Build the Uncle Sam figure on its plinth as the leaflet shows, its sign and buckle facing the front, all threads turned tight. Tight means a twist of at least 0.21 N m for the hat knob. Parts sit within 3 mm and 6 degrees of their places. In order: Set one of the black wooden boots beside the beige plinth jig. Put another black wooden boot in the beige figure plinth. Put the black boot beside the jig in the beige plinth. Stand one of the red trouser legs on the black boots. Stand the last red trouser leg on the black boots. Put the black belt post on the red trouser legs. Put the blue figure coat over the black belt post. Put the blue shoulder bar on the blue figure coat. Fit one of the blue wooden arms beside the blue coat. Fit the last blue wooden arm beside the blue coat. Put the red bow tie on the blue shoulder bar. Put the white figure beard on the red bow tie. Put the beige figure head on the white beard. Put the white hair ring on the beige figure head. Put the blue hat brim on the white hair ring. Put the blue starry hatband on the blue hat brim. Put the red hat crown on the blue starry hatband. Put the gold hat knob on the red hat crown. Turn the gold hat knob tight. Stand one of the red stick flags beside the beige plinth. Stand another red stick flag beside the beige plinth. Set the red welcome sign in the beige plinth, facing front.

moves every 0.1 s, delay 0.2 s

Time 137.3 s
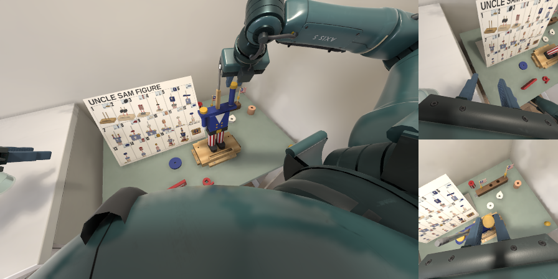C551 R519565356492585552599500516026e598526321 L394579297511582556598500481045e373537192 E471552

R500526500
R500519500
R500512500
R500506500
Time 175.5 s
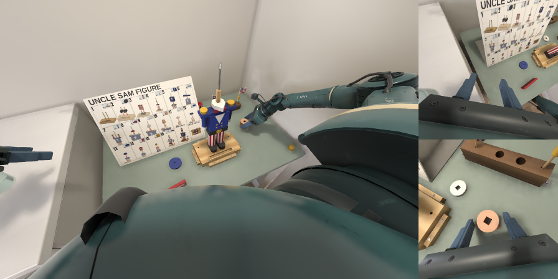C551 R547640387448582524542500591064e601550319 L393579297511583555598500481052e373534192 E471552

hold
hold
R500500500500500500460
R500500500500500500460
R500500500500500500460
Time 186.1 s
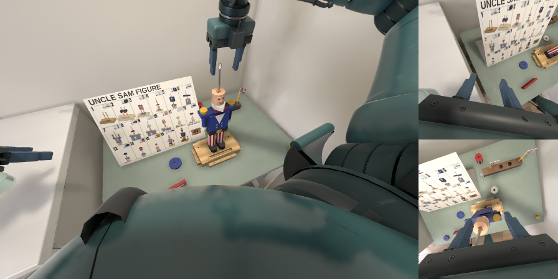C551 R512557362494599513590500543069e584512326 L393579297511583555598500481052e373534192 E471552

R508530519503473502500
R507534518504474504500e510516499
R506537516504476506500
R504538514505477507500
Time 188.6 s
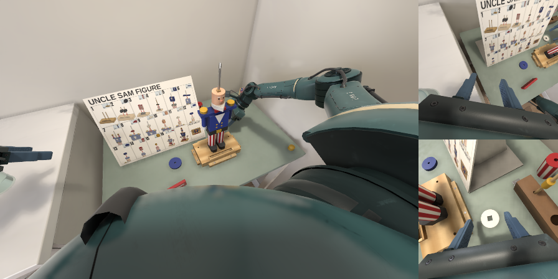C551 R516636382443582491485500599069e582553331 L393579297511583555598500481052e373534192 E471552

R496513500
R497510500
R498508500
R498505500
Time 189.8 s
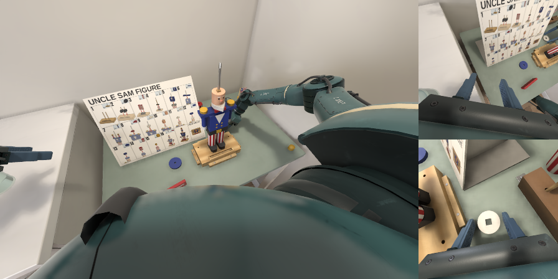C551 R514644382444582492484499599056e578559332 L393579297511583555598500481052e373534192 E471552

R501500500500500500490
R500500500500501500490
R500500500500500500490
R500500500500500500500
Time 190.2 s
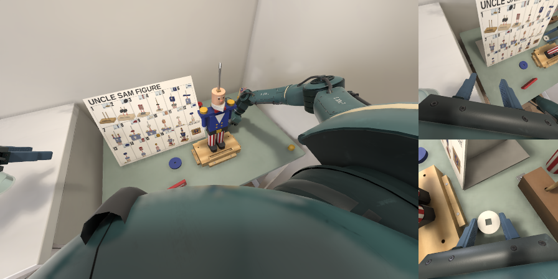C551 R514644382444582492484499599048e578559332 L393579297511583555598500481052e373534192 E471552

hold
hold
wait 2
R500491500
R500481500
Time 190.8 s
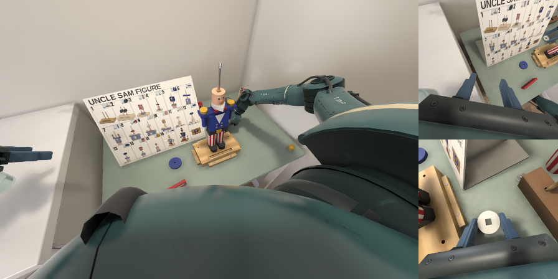C551 R514644382444582492484499599047e578558332 L393579297511583555598500481052e373534192 E471552

R500468499
R500459498499499500500
R500449497e516473497
R500444496499498500500e516471495
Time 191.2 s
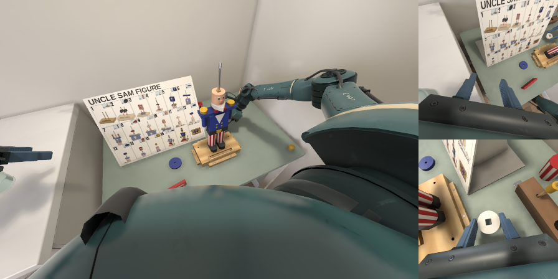C551 R514635382444582492484499599047e581554332 L393579297511583555598500481052e373534192 E471552

R501441495500498500500e517473493
R501442494500497500500e515476493
R501442493
R501442493499497500500
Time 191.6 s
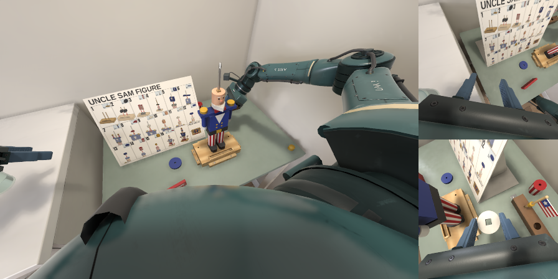C551 R514611380444583491482499598047e588543330 L393579297511583555598500481052e373534192 E471552

R501442492499497500500
R501442491500497500500
R501443490500497500500
R502443488500496501500
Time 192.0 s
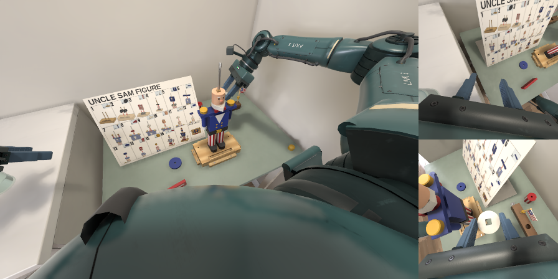C551 R515587377445583488478499598047e593535326 L393579297511583555598500481052e373534192 E471552

R502444486499496500500
R503444484499496500500e502484496
R504445481499495500500e502482495
R505448477500494500500e503487495
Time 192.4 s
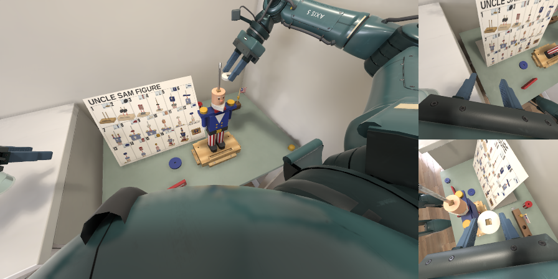C551 R516563372445583485473499596047e595530324 L393579297511583555598500481052e373534192 E471552

R507454470500493500500e505491494
R507462464499492500500
R503477463499492500500
R497492466500494500500
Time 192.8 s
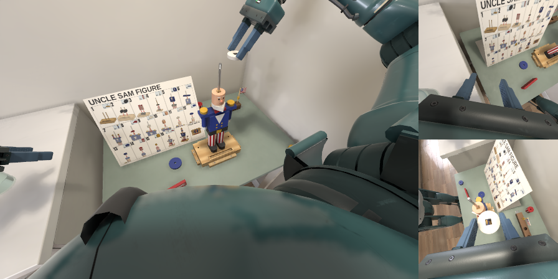C551 R519542361447583481465499594047e597525322 L394579297511583555598500481052e373534192 E471552

R492501477500496500500
R490503487
R491502494
R494502498
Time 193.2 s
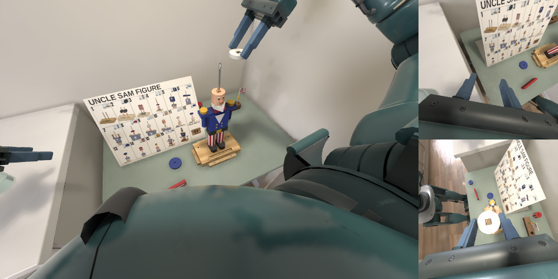C551 R517539349449583477458499591047e600525320 L393579297511583555598500481052e373535192 E471552

R497501499
hold
hold
hold
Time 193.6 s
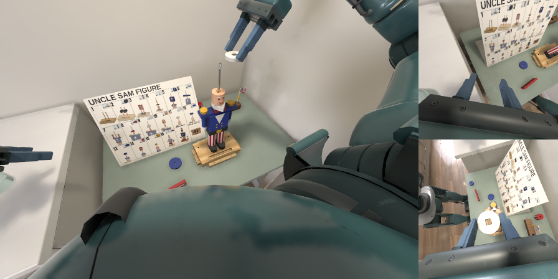C551 R515540348449583476458500591047e599524320 L393579297511583555598500481052e373534192 E471552

R491501501
R482501502
R478503502
R481505502
R489507501501500501500
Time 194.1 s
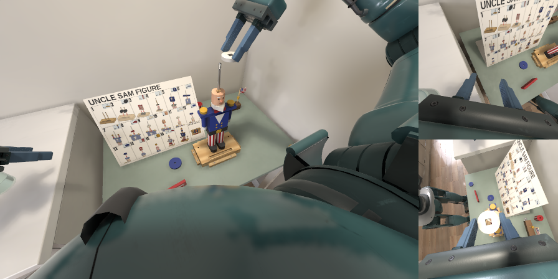C551 R512540348449583476458500591047e597524322 L393579297511583555598500481052e373534192 E471552

R496508501
R499509500
R500510500
R500514500
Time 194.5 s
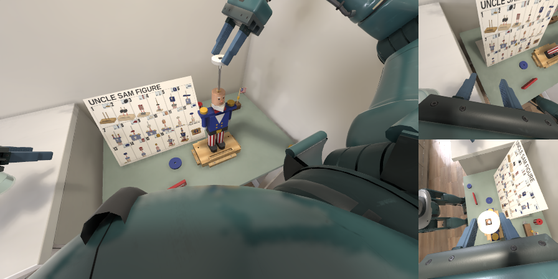C551 R506542348448582477458499591047e595523323 L393579297511583555598500481052e373534192 E471552

R500519500e503503498
R500526500e505505497
R500531500
R501532500
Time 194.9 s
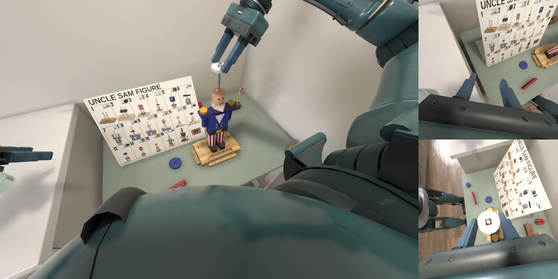C551 R506548348448582477458499591047e596525323 L393579297511583555598500481052e373534192 E471552

R501528500
R500521500
R500514500
R500507500
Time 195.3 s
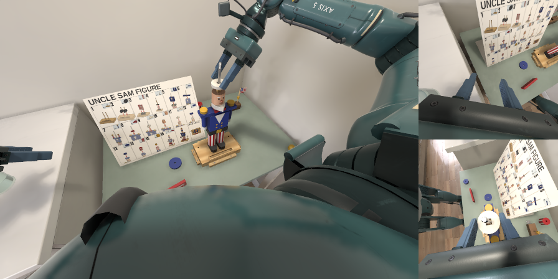C551 R506561348448582477458499591047e598529322 L393579297511583555598500481052e373534192 E471552

hold
hold
R500500500500500500512
hold
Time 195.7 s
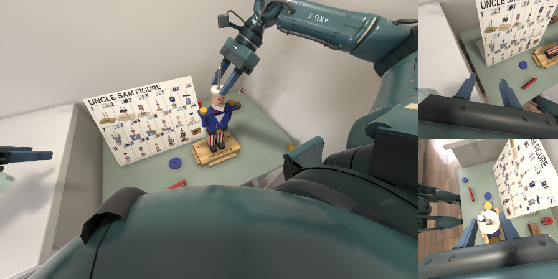C551 R506564348448582477458498591047e598530322 L393579297511583555598500481052e373534192 E471552

hold
hold
R502496501 L504500502
R506489503 L513499505
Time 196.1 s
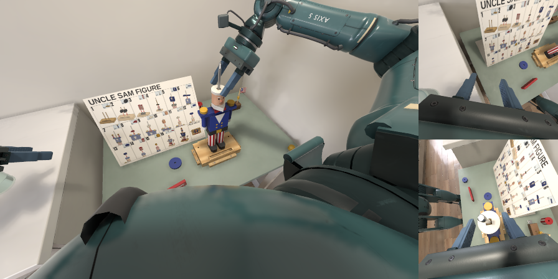C551 R506564348448582477458499591059e598530322 L393579297511583555598500481052e373534192 E471552

R510483505 L524498510500498500526e498493517
R513480506 L535498514500496500500e498489527
R517484508 L543500517500494500500
R521492511 L548502519500493500500
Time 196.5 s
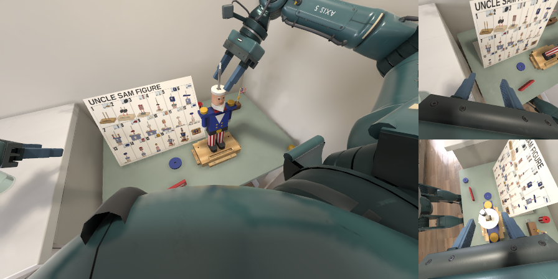C551 R509560350448582477458498591059e599529321 L400578300510583555598500482060e373533196 E471552

R527506516499500499500 L550505520501492500500
R532521521 L550509520501492500500
R537530524 L548514519500492499500e512496558
R540534526 L547519518500492499500e517499559
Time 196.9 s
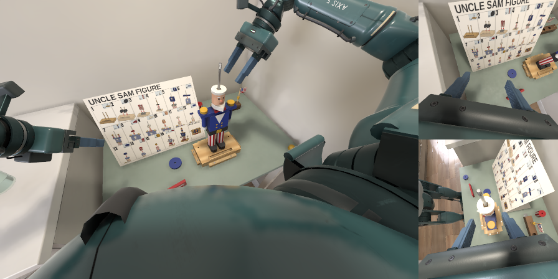C551 R519558355449583477458499591059e601530319 L420580307504582556600500492078e372529213 E471552

R539532526 L544524516500491500500e522505559
R537529524 L542529515500491500500e526513557
R532522520 L539534514500492499500e528519551
R524515514 L536539513501493499500e528524544
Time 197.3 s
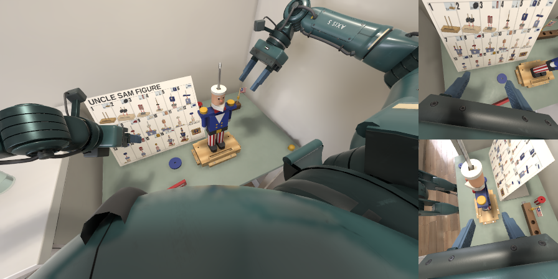C551 R535572366449582476458500591059e604534317 L440588315497583556600500504078e379529238 E471552

R513508508e499498501 L531542511501493500500
R505503504 L527545510500493500500
L524548509500494500500
L520552507500494500500
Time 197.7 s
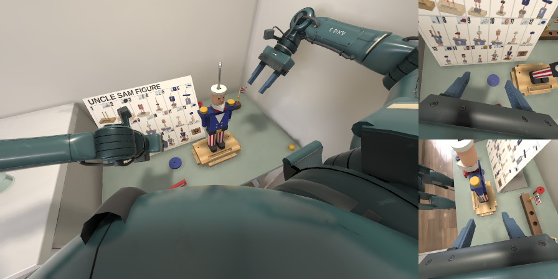C551 R543577371449583476458500591059e605535317 L454605320492583556599500515078e391538258 E471552

L515550507500495500500
L510547506500497500500e519529508
L506539505500498500500
L502528505
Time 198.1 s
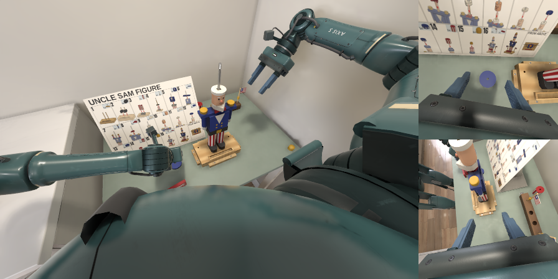C551 R543577372449583477458500591059e604535317 L462626323487583555597500523078e402554266 E471552

L500516504
L500507501
hold
hold
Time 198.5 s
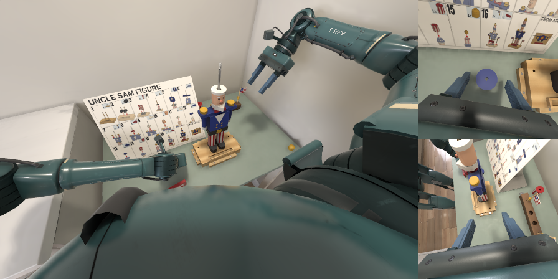C551 R543577372449583477458499591059e605535317 L463637325486583554597500524078e406561268 E471552

hold
L499507502
L499513504500500499500
L499516504
L499514504
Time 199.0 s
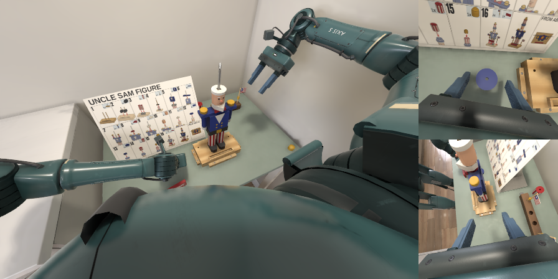C551 R543577372449583477458499591059e604535317 L463637325486583555597500524078e407562268 E471552

L499512503
L500509502
L499506502
L500505501
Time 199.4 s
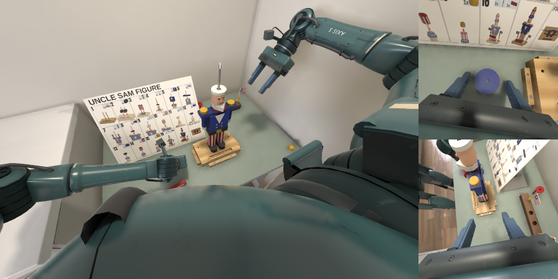C551 R543577372449583477458499591059e604535317 L462644327487583554597499524078e408566267 E471552

L500503501
hold
L500500500500500500460
L500500500500500500460
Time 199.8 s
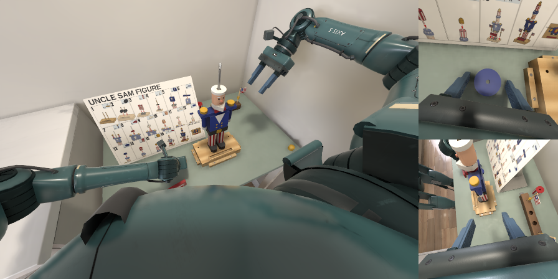C551 R543577372449583477458499591059e604535317 L462646327487583555597500524078e409567267 E471552

L500500500500500500460
L500500500500500500460
L500500500500500500460
L500500500500500500490
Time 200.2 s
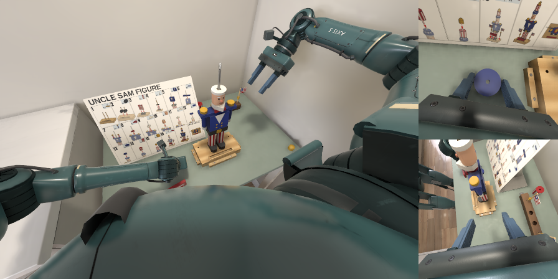C551 R543577372449583477458500591059e604535317 L462646327487583554597500524055e409567267 E471552

L500500500500500500490
L500500500500500500490
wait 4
L500492500e498492502
L500481500
L501469501500501500500
L502460501500502500500
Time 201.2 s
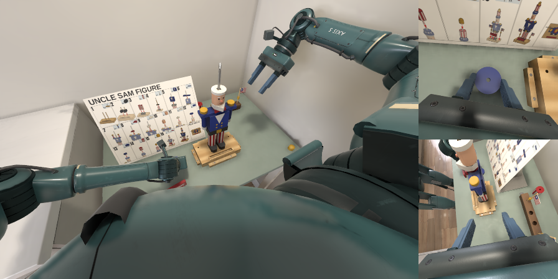C551 R543577372449583477458500591059e605535317 L462645327487583555597499524053e408566267 E471552

L504451501500504500500e490469503
L506445501500505500500e493466504
L507443502500505500500e492464502
L507444501500505500500e494464501
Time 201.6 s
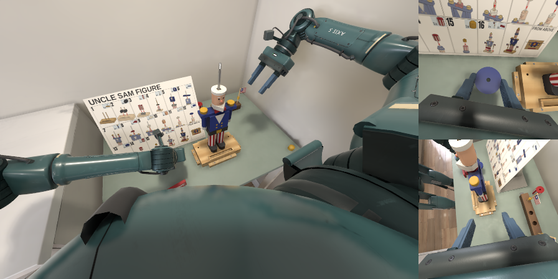C551 R543577372449583477458500591059e605535317 L463629328489583555598499521053e405556268 E471552

L508444502500506500500
L509444502500507501500
L510444502500507501500
L511445502500507500500
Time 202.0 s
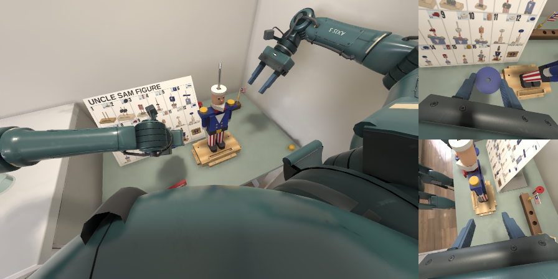C551 R543577372449583477458500591059e604535317 L466605328493583556599499513053e402541269 E471552

L513446503500508500500e502469498
L514446503500509500500e504470498
L516447503500509500500e507472499
L518449503500510500500
